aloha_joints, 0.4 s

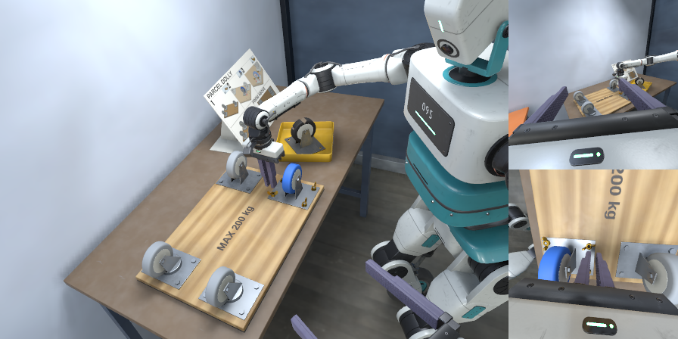R joints 68 41 -71 83 -104 92 -11, 514 -252 69, -5 3 -100, 76 -64 -5, 13. L joints 10 71 21 81 -34 83 -62, 461 406 427, 46 -89 -7, -89 -46 3, 128. Torso joints 330. Base. Camera 536 686 919, 2 -77 -64, -98 10 -15
[0.179, 1.234, 0.359, 1.408, -0.602, 1.442, -1.076, 1.00, 1.179, 0.720, -1.243, 1.444, -1.816, 1.611, -0.196, 0.10, 0.330, 0.000, 0.000, 0.000]

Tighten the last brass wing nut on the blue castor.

[0.179, 1.234, 0.359, 1.409, -0.602, 1.442, -1.076, 1.00, 1.184, 0.721, -1.247, 1.436, -1.807, 1.612, -0.294, 0.10, 0.330, 0.000, 0.000, 0.000]
